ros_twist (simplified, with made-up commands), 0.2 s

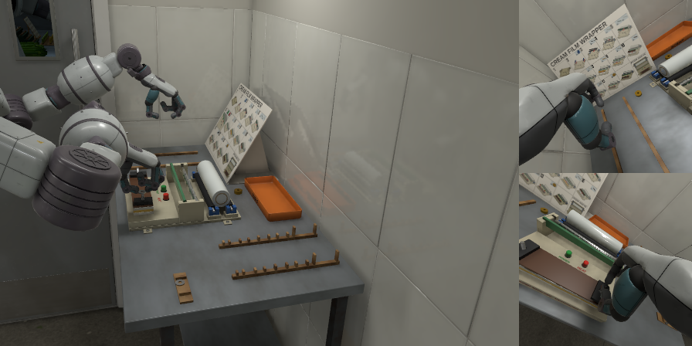R 572 89 892, 0 1 -100, 100 1 0, 5, tips 25 40 134, 27 75 136, 9 54 84. L 684 544 973, -1 -1 -100, -100 -1 1, 24, tips 24 -27 133, 25 -89 135, 9 -54 93. Base. Camera 523 -1140 1476, 28 88 -39, 96 -28 5

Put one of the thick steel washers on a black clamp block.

right_twist: {linear: {x: -0.001, y: -0.003, z: -0.013}, angular: {x: 0.00, y: 0.00, z: 0.00}}
right_gripper: {position: 0.001}
right_thumb: {thumb_x: 0.000, thumb_y: 0.000, thumb_z: 0.000}
right_index: {index_x: 0.000, index_y: 0.000, index_z: 0.000}
right_middle: {middle_x: 0.000, middle_y: 0.000, middle_z: 0.000}
left_twist: {linear: {x: 0.000, y: 0.000, z: 0.000}, angular: {x: 0.00, y: 0.00, z: 0.00}}
left_gripper: {position: 0.023}
left_thumb: {thumb_x: 0.000, thumb_y: 0.000, thumb_z: 0.000}
left_index: {index_x: 0.000, index_y: 0.000, index_z: 0.000}
left_middle: {middle_x: 0.000, middle_y: 0.000, middle_z: 0.000}
cmd_vel: {linear: {x: 0.000, y: 0.000}, angular: {z: 0.00}}
